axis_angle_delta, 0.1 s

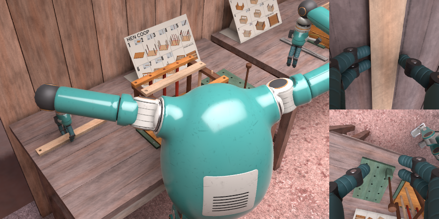R 327 -436 325, 0 1 -100, -79 62 0, 41, tips 0 -30 145, 12 28 147, -12 29 146. L 351 569 17, -1 0 -100, -86 -51 1, 38, tips 0 29 146, 12 -27 147, -12 -27 147. Base. Camera -871 312 1179, 75 -12 -65, -16 -99 -1

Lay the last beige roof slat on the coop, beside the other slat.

right position: 0.0 0.0 0.0; gripper: 4.1; thumb: 0.0 0.0 0.0; index: 0.0 0.1 0.0; middle: 0.0 0.1 0.0
left position: 0.0 0.0 0.0; gripper: 2.3; thumb: 0.0 -0.5 -0.1; index: 0.0 0.4 -0.1; middle: 0.0 0.5 -0.1
base: 0.0 0.0 0.0
